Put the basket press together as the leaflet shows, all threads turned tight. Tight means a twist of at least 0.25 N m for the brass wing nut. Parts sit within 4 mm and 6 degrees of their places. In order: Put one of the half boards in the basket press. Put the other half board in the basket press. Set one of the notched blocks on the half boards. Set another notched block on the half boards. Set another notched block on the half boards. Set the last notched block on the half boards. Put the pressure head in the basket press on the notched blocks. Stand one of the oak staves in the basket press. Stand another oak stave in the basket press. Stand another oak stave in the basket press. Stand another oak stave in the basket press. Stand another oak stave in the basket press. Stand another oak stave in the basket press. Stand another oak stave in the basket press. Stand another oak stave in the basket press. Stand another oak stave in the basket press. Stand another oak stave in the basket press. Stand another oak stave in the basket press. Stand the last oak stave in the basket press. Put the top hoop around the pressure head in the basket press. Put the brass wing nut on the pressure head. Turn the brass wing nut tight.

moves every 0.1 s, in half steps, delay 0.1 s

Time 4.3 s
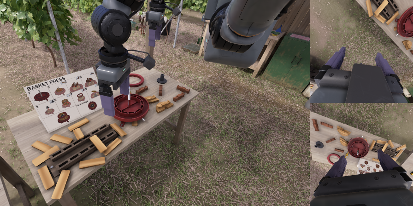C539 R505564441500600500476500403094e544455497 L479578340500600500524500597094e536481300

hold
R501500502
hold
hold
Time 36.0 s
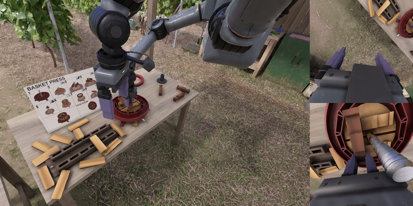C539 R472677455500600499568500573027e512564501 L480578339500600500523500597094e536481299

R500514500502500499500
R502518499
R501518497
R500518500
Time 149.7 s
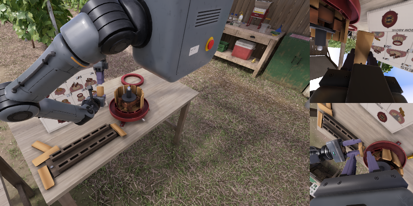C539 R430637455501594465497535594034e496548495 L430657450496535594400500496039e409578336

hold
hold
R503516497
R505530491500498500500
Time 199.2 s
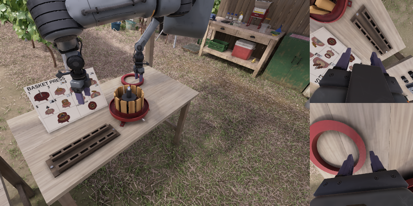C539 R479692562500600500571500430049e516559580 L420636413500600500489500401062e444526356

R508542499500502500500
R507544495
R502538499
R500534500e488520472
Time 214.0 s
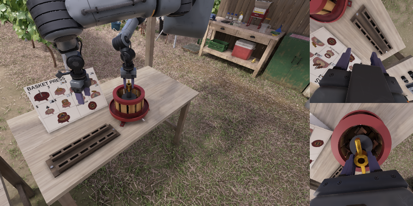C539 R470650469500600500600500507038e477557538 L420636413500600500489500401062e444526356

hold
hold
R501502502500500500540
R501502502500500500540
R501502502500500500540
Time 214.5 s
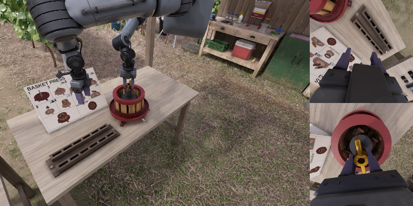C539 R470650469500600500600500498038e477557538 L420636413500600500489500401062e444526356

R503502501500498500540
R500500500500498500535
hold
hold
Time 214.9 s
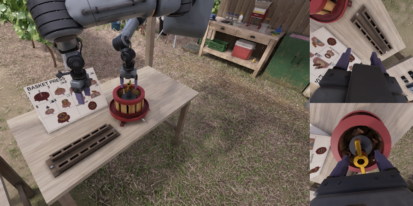C539 R471650469500600500600500498078e477557539 L420636413500600500489500401062e444526356

hold
R493500488500498500500
R477500466500492500500
R459500448500486500500
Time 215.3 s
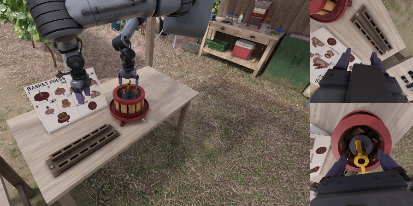C539 R470650468500600500600500499094e477557537 L420636413500600500489500401062e444526356

R444500445501482502500
R437500459501478502500
R432500483500478500500
R431500512500478500500
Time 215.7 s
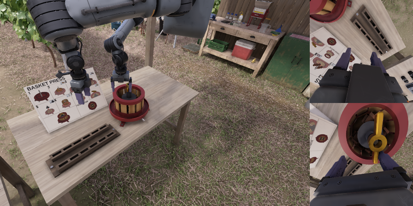C539 R459651458500600500599500513094e473555525 L420636413500600500489500401062e444526356

R445500538498478501500e487474516
R474502557498478501500
R502502566501478502500
R532502556501478502500
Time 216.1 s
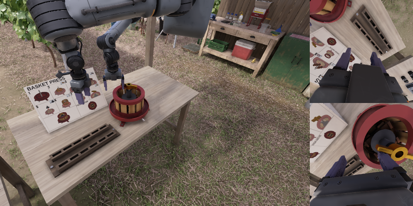C539 R448651464501600500596500529094e470550527 L420636413500600500489500401062e444526356

R556502540500478500500
R571502514500478500500
R580502488502478499500
R571502457502478499500
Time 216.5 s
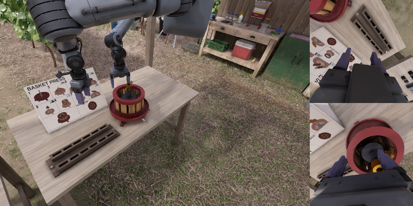C539 R458651473500600500590501544094e473550538 L420636413500600500489500401062e444526356

R550500433499478498500
R523500421499478498500
R495502420500478500500e486498419
R467502431500478500500
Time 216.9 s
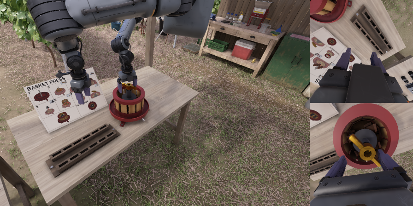C539 R469651461500600500581500559094e472553528 L420636413500600500489500401062e444526356

R446500453500478500500
R435500480498478501500
R437500509498478501500
R451500538498480501500
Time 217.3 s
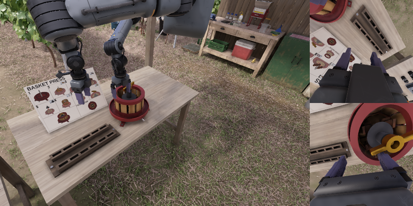C539 R460652450500600500569499572094e470550515 L420636413500600500489500401062e444526356

R472500557500480500500
R502502566500478500500
R531502563500476500500
R557502548500478500500
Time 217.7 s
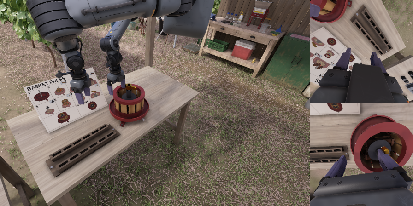C539 R454652460500600500556500583094e468547523 L420636413500600500489500401062e444526356

R576502527500478500500e505498533
R582502494500478500500
R577502466502478499500
R555500460502482499500
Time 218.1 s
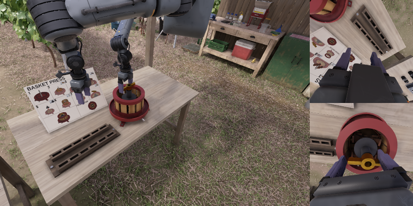C539 R468652466500600500541500591094e469546531 L420636413500600500489500401062e444526356

R526500478
hold
R500500500
hold
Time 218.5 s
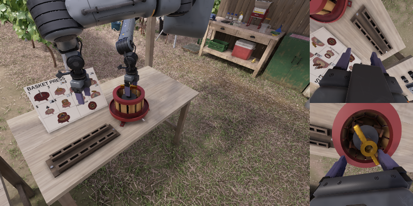C539 R475652461500600501534500594094e469548526 L420636413500600500489500401062e444526356

hold
R503500466500490500500
R504500433500482500500
R487500423498478501500
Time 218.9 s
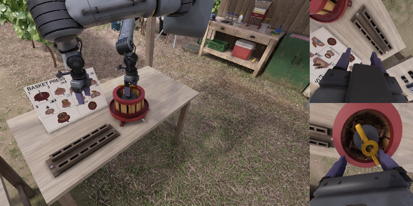C539 R476652459500600501531499595094e469549523 L420636413500600500489500401062e444526356

R464500439498478501500
R445500471500478500500
R436500497500478500500
R443500528500478500500
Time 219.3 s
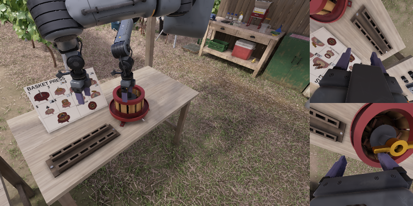C539 R470652446500600500515500599094e468548511 L420636413500600500489500401062e444526356

R461502551500478500500
R486502569500478500500e490476554
R516502574500478500500e493478561
R543502566501478502500
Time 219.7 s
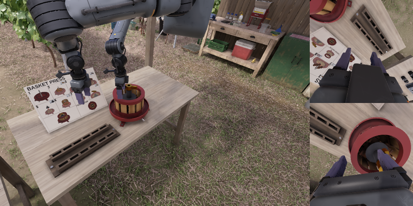C539 R461653455500600500498500600093e466543517 L420636413500600500489500401062e444526356

R566502548500478500500
R579502519500478500500
R583502491500478500500
R573502461500478500500
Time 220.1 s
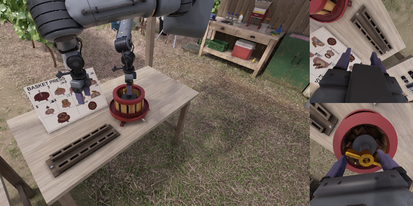C539 R473653466499600500481500598094e466542527 L420636413500600500489500401062e444526356

R551500442501478497500
R521500431501478497500
R492500430500480500500e507520445
R465500447500480500500e508520468
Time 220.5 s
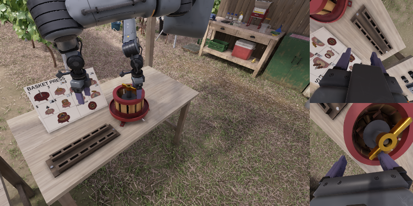C539 R484653455500600500464500593094e467545516 L420636413500600500489500401062e444526356

R446500470500478500500e508514488
R435500501500478500500e499496507
R441502529500478500500e492484523
R456502555500478500500
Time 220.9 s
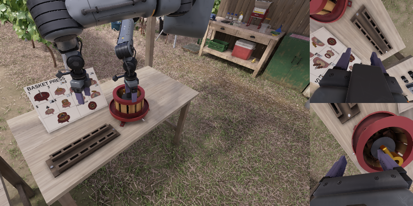C539 R474653448500600500449500586094e468547512 L420636413500600500489500401062e444526356

R480500571500478500500
R507502579500478500500
R533502573500478500500
R545502550500482500500
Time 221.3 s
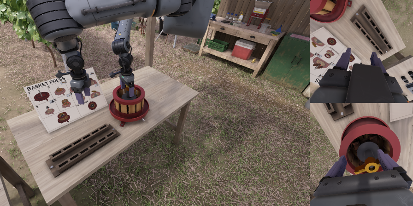C539 R469654462500600500436500576094e467543524 L420636413500600500489500401062e444526356

R535500527500488500500
R497500508
R462500498
R466500497
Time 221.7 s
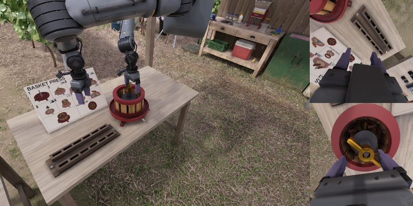C539 R475654469500600500428500570094e467542530 L421636413500600500489500401062e444526356

R488500498
hold
R500500500501500502460
R500500500501500502460
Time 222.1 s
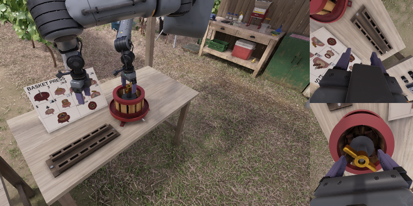C539 R470654469500600500428500570094e467541529 L420636413500600500489500401062e444526356

R500500500500500500460
hold
R500500500500500500460
R500500500500500500460
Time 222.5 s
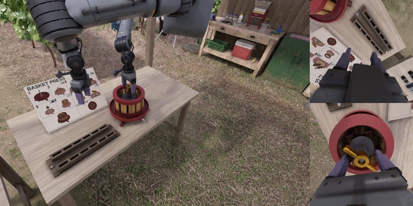C539 R470654469500600500428500570075e467541529 L420636413500600500489500401062e444526356

R500500500500500500460
R500500500500500500460
R501500502500500500460
R500500500500500500490
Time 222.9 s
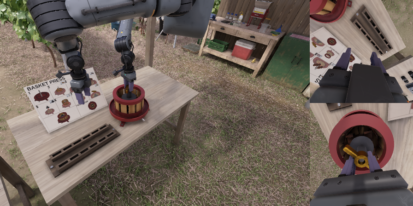C539 R470654469500600500428500570037e467541529 L420636413500600500489500401062e444526356

R500500500500500500490
R500500500500500500490
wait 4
R500500500500524500500
R500500500500550500500
R502500499500558500500
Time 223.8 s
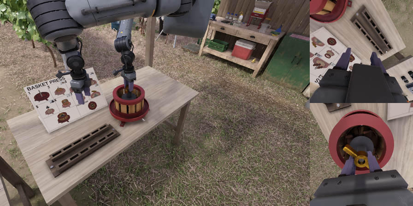C539 R470654469500600500434500575037e467542530 L420636413500600500489500401062e444526356

R502500499500558500500
R502500499500558500500
R501500497500560500500
R501500497500560500500e509516507
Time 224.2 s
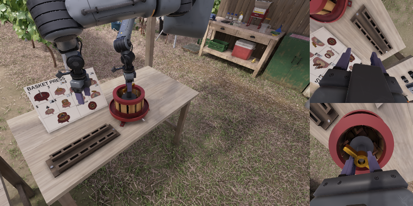C539 R470654469500600500473500596037e470547533 L420636413500600500489500401062e444526356

R501500497500554500500
R501500497500532500500
R501500497500512500500
hold
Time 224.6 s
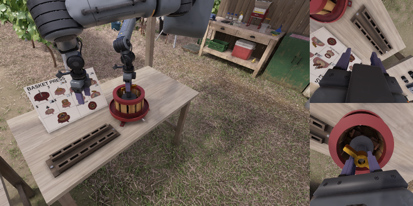C539 R470654469500600500508500600037e472550534 L420636413500600500489500401062e444526356

hold
R501500497500498500519
R501500497500492500500
hold
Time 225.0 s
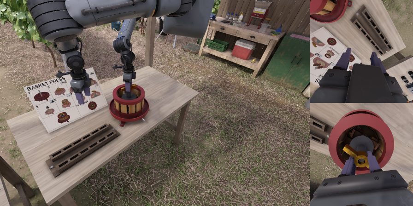C539 R470654469500600500507500600037e472550534 L420636413500600500489500401062e444526356

R501494497
R503466501
R508438508
R530440524
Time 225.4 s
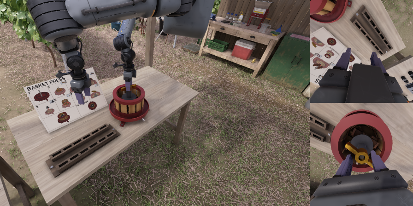C539 R471649469500600500505500600056e471548535 L420636413500600500489500401062e444526356

R555458544
R577472559
R582480561
R553490538e512494534
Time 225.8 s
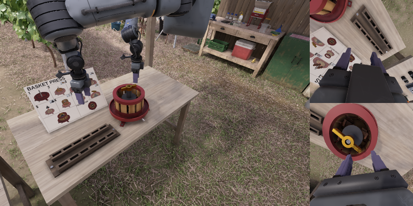C539 R484640479500600500505500600056e472544545 L420636413500600500489500401062e444526356

R518496512
hold
hold
hold
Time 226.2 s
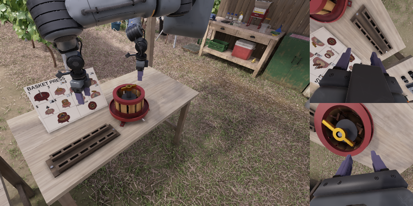C539 R488639483500600500505500600056e474543550 L420636413500600500489500401062e444526356

hold
hold
hold
hold
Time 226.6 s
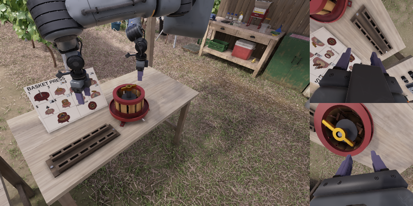C539 R488639482500600500505500600056e474543549 L420636413500600500489500401062e444526356

hold
hold
hold
hold
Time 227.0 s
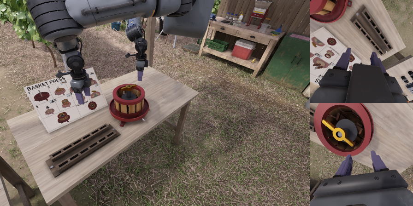C539 R488639482500600500505500600056e474543549 L420636413500600500489500401062e444526356

done
